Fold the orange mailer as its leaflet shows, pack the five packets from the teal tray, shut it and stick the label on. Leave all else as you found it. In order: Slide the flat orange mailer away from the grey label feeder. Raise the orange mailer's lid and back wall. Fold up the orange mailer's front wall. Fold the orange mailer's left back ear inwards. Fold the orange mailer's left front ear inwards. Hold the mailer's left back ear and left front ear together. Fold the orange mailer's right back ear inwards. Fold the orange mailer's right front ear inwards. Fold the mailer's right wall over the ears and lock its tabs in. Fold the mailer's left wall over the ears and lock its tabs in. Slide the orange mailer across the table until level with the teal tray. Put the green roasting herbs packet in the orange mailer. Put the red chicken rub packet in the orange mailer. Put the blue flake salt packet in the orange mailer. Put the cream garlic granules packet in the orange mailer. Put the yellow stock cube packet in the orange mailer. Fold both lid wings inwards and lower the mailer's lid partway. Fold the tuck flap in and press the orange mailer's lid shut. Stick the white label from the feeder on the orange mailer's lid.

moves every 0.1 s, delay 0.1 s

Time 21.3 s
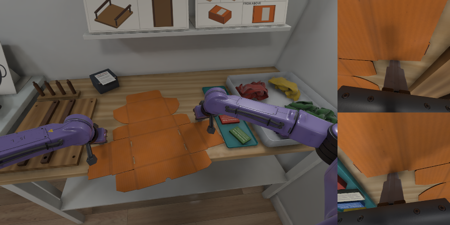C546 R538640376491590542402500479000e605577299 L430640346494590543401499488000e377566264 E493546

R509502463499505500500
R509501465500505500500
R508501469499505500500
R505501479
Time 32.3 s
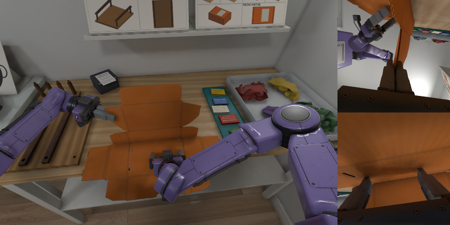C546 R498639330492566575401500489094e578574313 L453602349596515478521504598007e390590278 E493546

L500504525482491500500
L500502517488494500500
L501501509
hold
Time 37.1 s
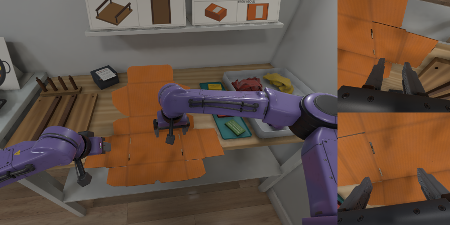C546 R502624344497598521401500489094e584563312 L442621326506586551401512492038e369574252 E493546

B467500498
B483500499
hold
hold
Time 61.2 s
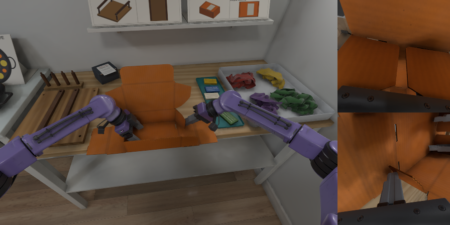C545 R517637368429569512430430484000e606589296 L470640354548587506489500599076e394587283 E493546

R464502498e483504512
R465502505e479504514
R468503516e473504517
R470503523e469504518
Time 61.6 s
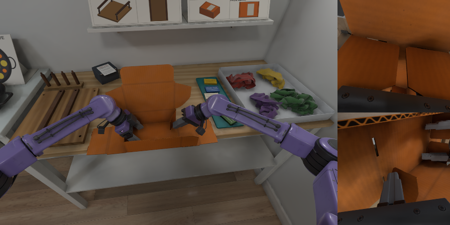C545 R505637365429569512430431484000e602590300 L470640354548587506489500599076e394587283 E493546

R478503522e473503515
R489502514e485503508
R511501496
R530501481
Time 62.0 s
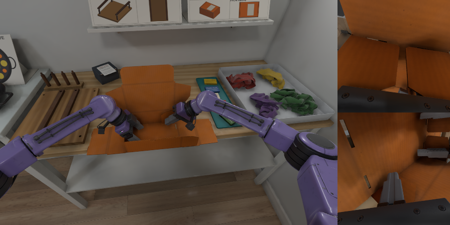C545 R497637371429569511430430484000e594591304 L470640354548587506488500599076e395588284 E493546

R546502482
R553502489499500499500
R555499490499500495500e534491475
R555496483499500490500e534486473
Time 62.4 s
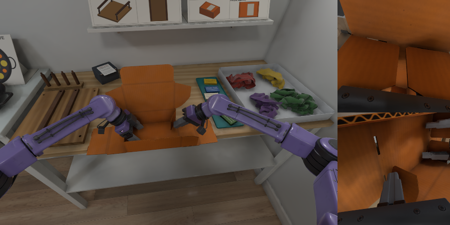C545 R512637365429570512429431485000e607589296 L470640354548587506489500599076e394588284 E493546

R555494474500500486500e535482469
R551494467500500484500
R538498457499501483500
R522502449499501482500
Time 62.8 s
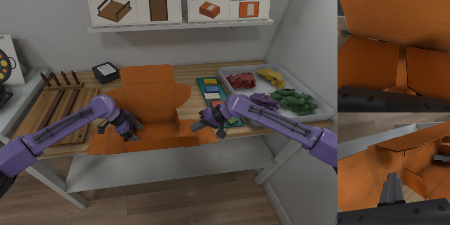C545 R530634356441579513420442485000e619582285 L470641354548587506489500599076e394588284 E493546

R510505443499501482500
R501507444499501482500e511493485
R487508462499501485500
R475508486499500489500
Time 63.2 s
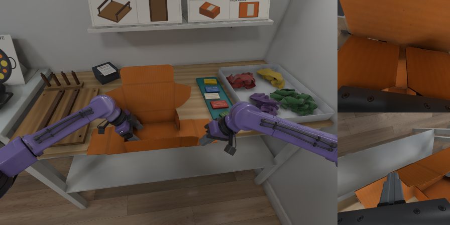C545 R534635339456589514411458486000e623579280 L470640354548587506489500599076e394588284 E493546

R476507513
R484506531
R488504542e478507525
R485502545
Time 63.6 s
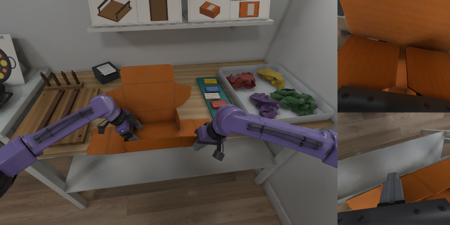C545 R527637338465593513407466486000e618580287 L471640354548587506489500599076e395587283 E493546

R473501541
R463501534
R459501522
R462501512e471504521
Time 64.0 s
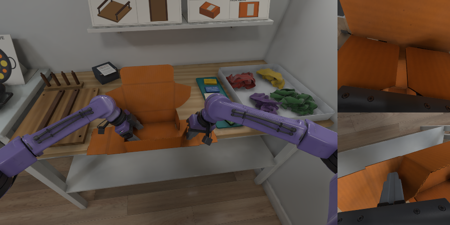C545 R519637351465593512407466486000e607582297 L470640354548587506488500599076e394588283 E493546

R466501501
R468501493
R470502484
R474502479
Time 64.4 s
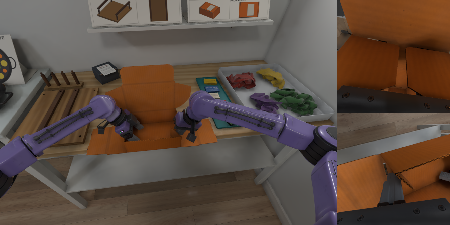C545 R507637353465593513407466486000e599582303 L470640354548587506488500599076e394587283 E493546

R482503480
R491502488
R509501509e504504497
R525502527
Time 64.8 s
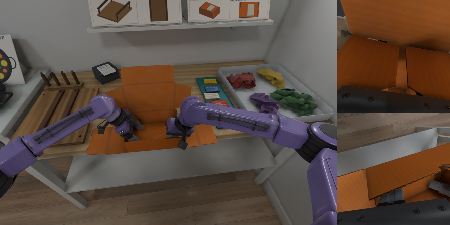C545 R501637346464592513407466486000e597582305 L470640354548587506489500599076e394588283 E493546

R541502531 L500518501
R547502520500500499500
R546501503506502498500
R541499492512503497500e537497470
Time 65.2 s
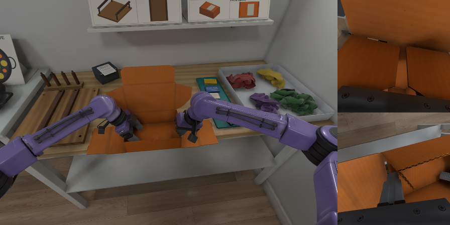C545 R512637353465593513407466486000e602582302 L470640354549587506489500599076e394588284 E493546

R537498485517504496500e538499465
R535498484518504496500
R533499485519504495500
R531501487519504495500
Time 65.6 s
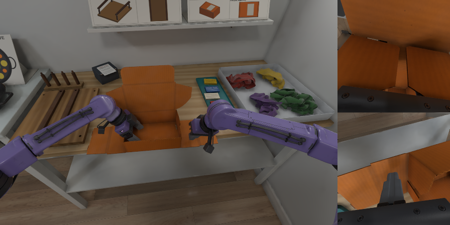C545 R525636349469590530405472485000e615581291 L470640354549587505489500599076e394588284 E493546

R528504489519503495500
R525505492517503496500
R517504496512502497500
hold
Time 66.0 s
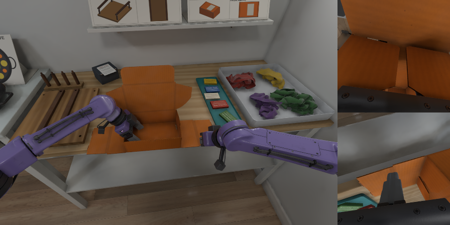C545 R536636344475582551403481483000e623580279 L470640354549587505489500599076e394588284 E493546

R502502502
hold
hold
R502510497503503494500
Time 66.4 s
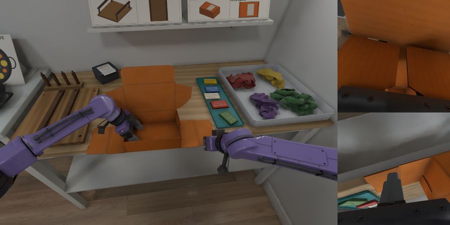C545 R538636343477579556403483483000e625580276 L470640354549587505489500599076e395588284 E493546

R504519493506506489500
R503532492507507487500
R500540498506506489500
R495541513504504493500
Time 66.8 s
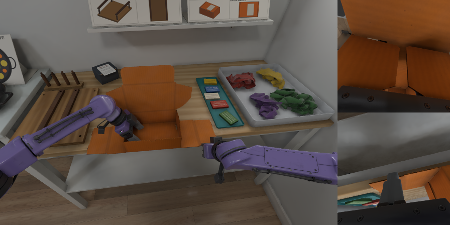C545 R539643340489578562401495489000e623582278 L470640354549587505489500599076e395588284 E493546

R491532525e482519520
R491506524500499504500
R493480515499496510500
R494461506498494514500
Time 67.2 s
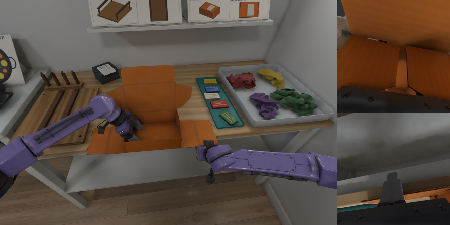C545 R537649346490576564401495490000e619587283 L470640354549587506489500599076e395588284 E493546

R491454504498494515500
R485452504497494516500
R480452503497494516500
R473453502497494517500
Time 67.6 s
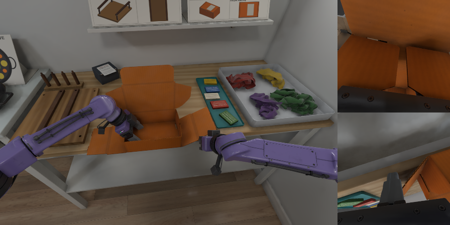C545 R533633346472574560404477483000e623580278 L470640354549587506487500599076e394588284 E493546

R467455502496493517500
R463462503494493516500
R464470503493493515500e494499511
R479483505493494513500
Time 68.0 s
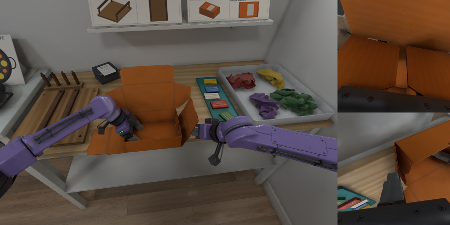C545 R523621346456571555410461478000e623578280 L470640354549587506487500599076e394588284 E493546

R496495506493494512500
R509502507494495512500
R514505510494495511500
R512505525492494511500
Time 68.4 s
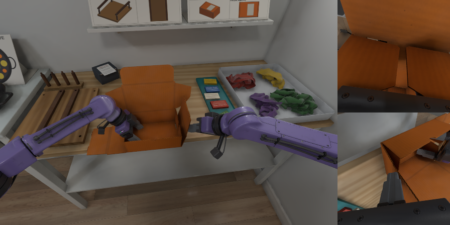C545 R521618346443568546418447476000e623578279 L470640354549587506487500599076e394587284 E493546

R508504541489494510500
R501501552489495505500
R494498552491497498500
R487495537495500489500e472496538
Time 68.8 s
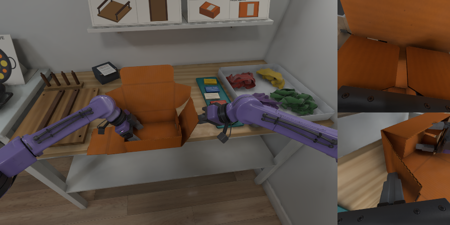C545 R524619359434567534425437478000e622578281 L470640354549587506488500599076e394588283 E493546

R482492520498503483500e471491535
R480492508499504479500
R481494504500505478500
R484497503499505477500
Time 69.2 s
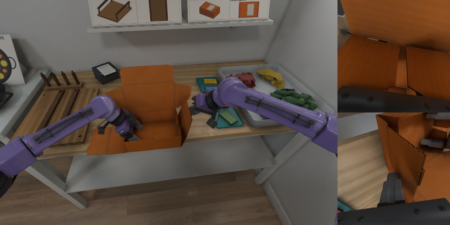C545 R519616365448579533414452481000e613576293 L470640354548587506488500599076e394588284 E493546

R486499503499505477500
R491500503500504477500
R495501503501504478534e470482519
R498501503502504478500e472485516
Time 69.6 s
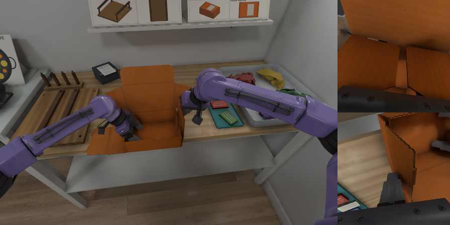C545 R515615365473590534404476486000e602569302 L470640354548587506488500599076e394588284 E493546

R498500503502505479500
R498500503502503485500
R498501503501502492500
hold
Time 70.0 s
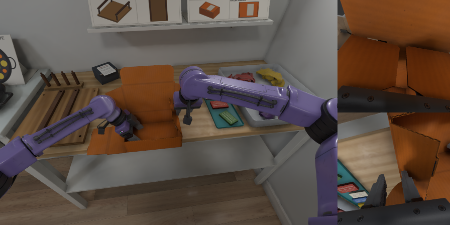C545 R515615365494593538401498490033e593564307 L470640354549587506488500599076e394588284 E493546

hold
hold
hold
R496506505500499500500
R495509507500498499517
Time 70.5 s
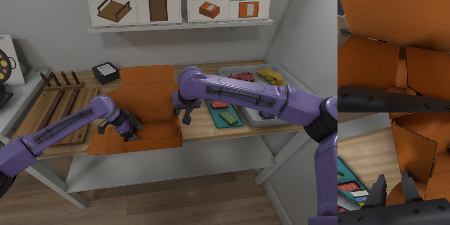C545 R515614365496593538400499490033e592563307 L470640354549587506488500599076e394588284 E493546

R495515507
R495518506
R497522505
R498524504
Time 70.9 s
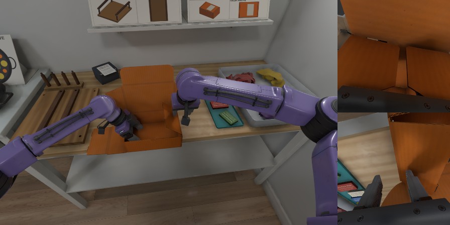C545 R514617366496592538401500488050e591564308 L470640354549587506488500599076e394588284 E493546

R497525504e498512502
R495526503e496513503
R491531502e493514504
R487537502e490516505
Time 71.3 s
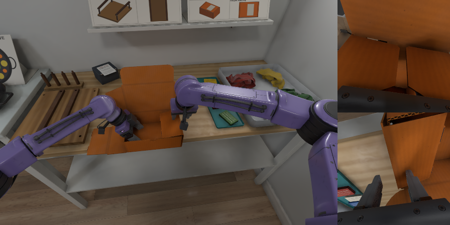C545 R513623366495592538401500489050e590567309 L470640354549587506488500599076e394588284 E493546

R487545501
R490543502
R496531502
R501519502499500500483
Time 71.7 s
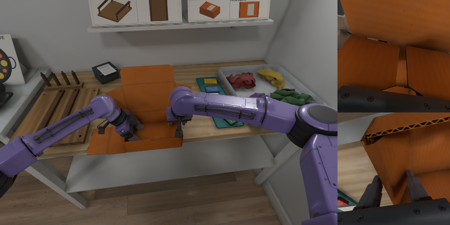C545 R509634366496592538401500489050e586572310 L471640354549587506488500599076e395587284 E493546

R504509503
R505505503
R505504503500500499500
hold
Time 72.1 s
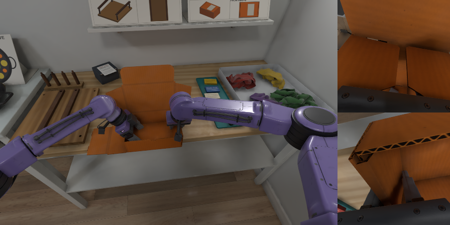C545 R509638366495593538401499489035e587573310 L471640354549587506488500599076e395587284 E493546

R505504503500500499483
hold
R499503503500500500500 L501502503500500500500
hold
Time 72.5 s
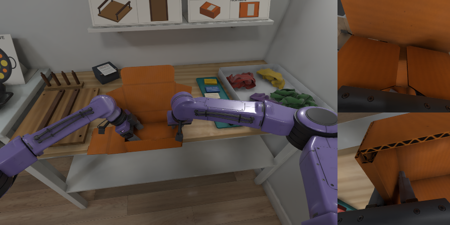C545 R510638366494592538401498489022e587573310 L471640354548587506488500599076e395587284 E493546

L501502503500500499500
hold
R498503500 L499503500
R499504501499500498490
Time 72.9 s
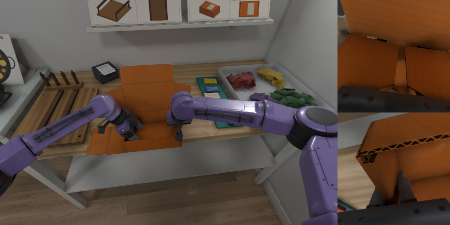C546 R509637365494592538401498489021e587573309 L471640354548587506488500599076e394587283 E493546

R501504501499500497490
R504505501499500497491
R504505501499500497491
R503505501499500498492
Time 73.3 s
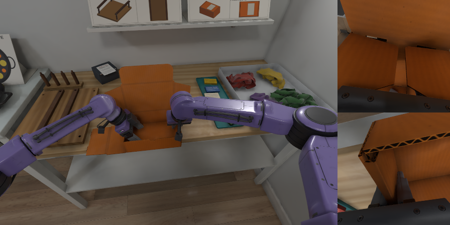C546 R509638365495593537401499489016e587573310 L471640354548587506488500599076e394587283 E493546

R502505501500500498492
R503505501500500498492 L501503501
R503505501500500498492
hold
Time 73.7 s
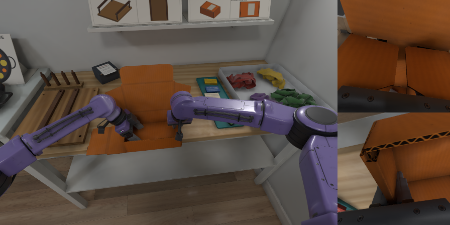C546 R510638366495593537401500489015e587572310 L471640354548587506488500599076e395587283 E493546

hold
hold
hold
hold
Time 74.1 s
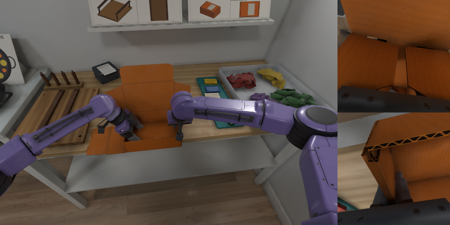C546 R510638366496593537401501488013e587572310 L471640354548587506488500599076e395587283 E493546

R501509500499500500506
R501512500
R501516500
R501518501
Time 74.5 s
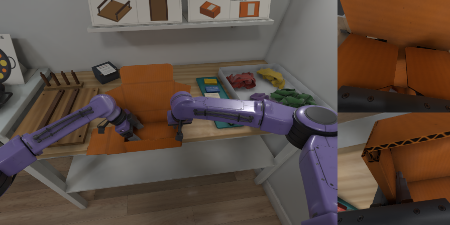C546 R510638366496593537401500488014e587572310 L471640354548587506488500599076e395587283 E493546

R501520501
R501519501500500500507
R501519501500500500505
R501520501
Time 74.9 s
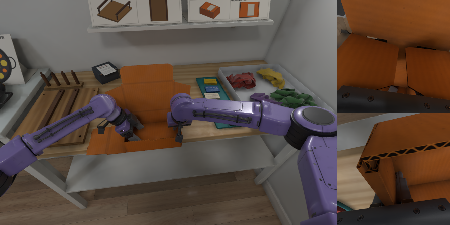C545 R510640366496593536401500488014e586573310 L471640354548587506488500599076e395587284 E493546

hold
hold
hold
hold
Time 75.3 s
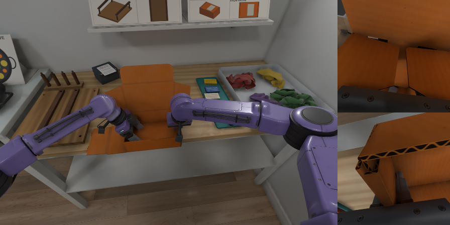C545 R510641366496593536401501488014e586573311 L471640354549587506488500599076e395587284 E493546

hold
R501517502502500500490e502509499 L500494502
R501515502e502510499 L501482502500499500460
R501513502 L501464502500496499460
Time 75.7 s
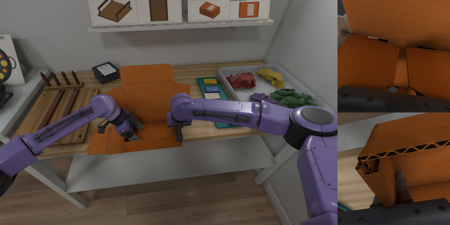C545 R510641366496593536401501488013e586574311 L471639354548587506488500599075e394586284 E493546

R501511502 L501449501501492499460e491478497
L499442500501489499464e488474494
L497443498501487499500e488475493
L491458494501484499500
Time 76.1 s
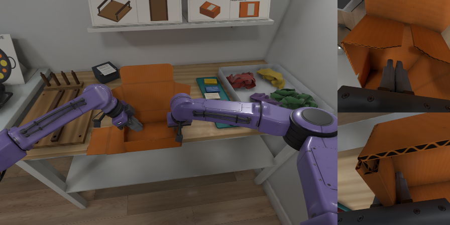C546 R510641366496593536401501488013e586574310 L471624353548587511480499598000e392580282 E493546

L485476490501481498500
L478493487502479498500
L475503485502478498500
L474507484502478498500
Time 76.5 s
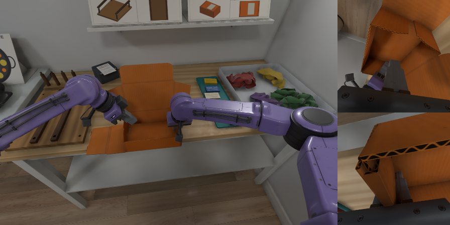C546 R510640366496593536401500488013e586574310 L466613350546586523460497592000e385574276 E493546

L474509484502479498500
Re502505499 L474510484502479498500e479503466
L474510484502479498500
L473510484501478498500
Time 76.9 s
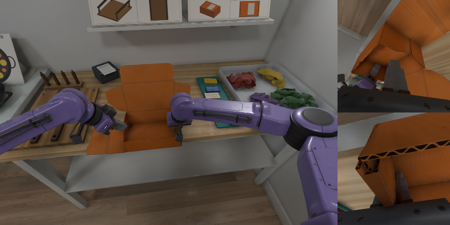C546 R510640366496593536401501488013e586574310 L457615344541584537438496578000e376573265 E493546

L473509484501478498500
L473509483502478498500
L474510484502478498500
L477516487502478498500
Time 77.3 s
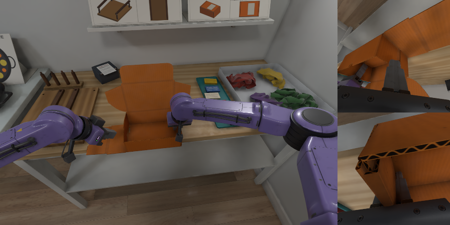C546 R510640366496593536401501488013e586574310 L448618338532582548420496559000e371574253 E493546

L481523490502478498500
L484529492502478499500
L485530492502478499500
L486530492502477498500
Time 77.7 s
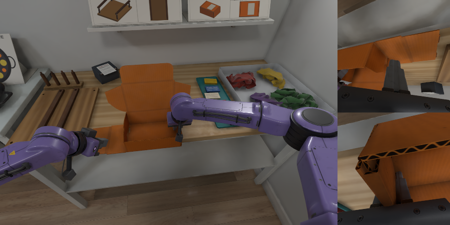C546 R510640366496593536401501488013e586574310 L441624333520579558407497537000e368575246 E493546

L486530492502477498500
L486530491502477498500
L486531492502478498500
L489538494502480498500e504517506
